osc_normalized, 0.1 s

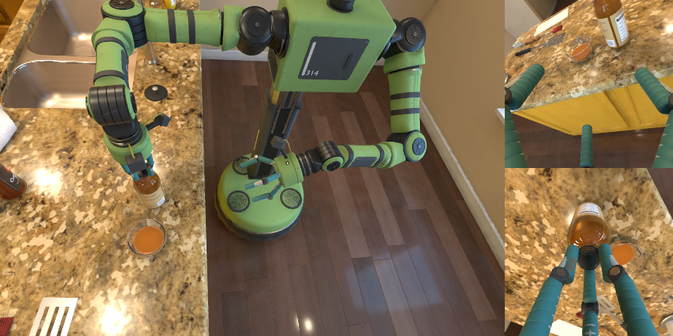R 364 -499 1102, 0 0 -100, 17 99 0, 27. L 398 -242 1070, 17 -94 -31, -98 -18 0, 102. Camera 713 -345 1704, -49 17 -85, 11 98 13

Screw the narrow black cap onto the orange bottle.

[0.000, 0.000, 0.000, 0.000, 0.000, 0.000, 1.00, 0.000, 0.000, 0.000, 0.000, 0.000, 0.000, -1.00]
